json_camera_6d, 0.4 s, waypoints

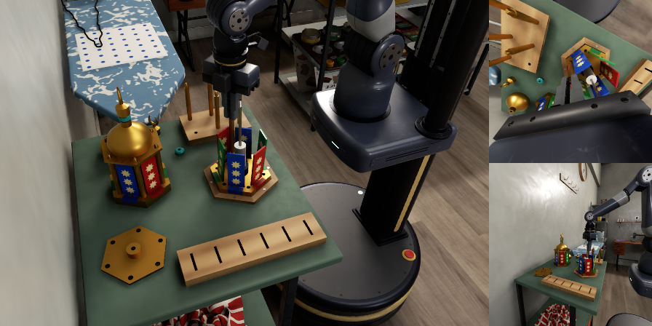R -29 -111 895, -1 73 68, 86 35 -36, 7. Base. Camera 683, 0 -73 -68
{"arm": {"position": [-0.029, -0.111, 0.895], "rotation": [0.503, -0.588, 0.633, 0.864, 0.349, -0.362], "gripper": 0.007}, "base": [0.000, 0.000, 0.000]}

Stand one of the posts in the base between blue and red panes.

{"arm": {"position": [-0.029, -0.107, 0.900], "rotation": [0.503, -0.590, 0.632, 0.865, 0.345, -0.365], "gripper": 0.000}, "base": [0.000, 0.000, 0.000]}
